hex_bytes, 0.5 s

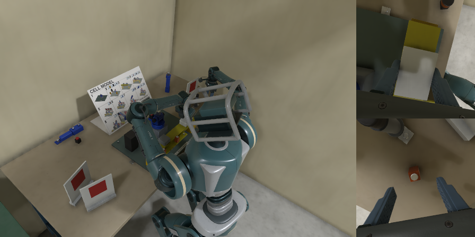R 317 954 1381, 1 100 0, -24 0 97, 68. L 128 890 1016, 17 95 24, 81 1 -59, 49. Base. Camera 1029, 6 65 75, 100 -9 0

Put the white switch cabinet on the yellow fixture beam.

83D7FA8C17FD80E7D59447FE8018058008008005C3800800800
